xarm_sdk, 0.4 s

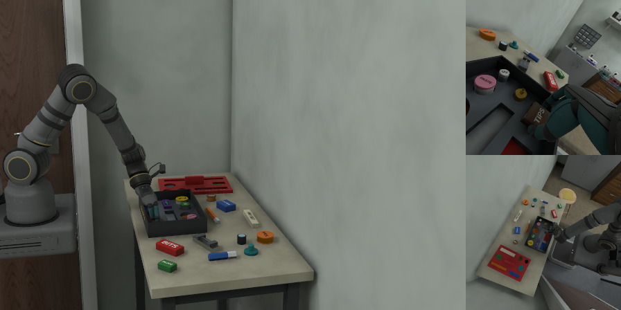R 409 -6 29, 22 -2 -98, 2 -100 2, 23, tips 13 15 104, 12 63 105, 5 38 53. Base. Camera 222 -1632 703, 24 93 -28, 97 -24 1
arm.set_servo_cartesian([409.1, -6.3, 28.8, 178.7, -12.8, 1.2])
arm.set_gripper_position(238)
arm.move_thumb(13.1, 15.0, 104.2)
arm.move_index(12.2, 62.6, 105.1)
arm.move_middle(5.4, 37.8, 52.5)
base.move(0.0, 0.0, 0.0)

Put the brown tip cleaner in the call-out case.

arm.set_servo_cartesian([409.2, -6.4, 28.3, 178.6, -12.7, 1.2])
arm.set_gripper_position(257)
arm.move_thumb(13.1, 13.2, 104.2)
arm.move_index(12.3, 64.5, 105.2)
arm.move_middle(5.4, 37.8, 52.4)
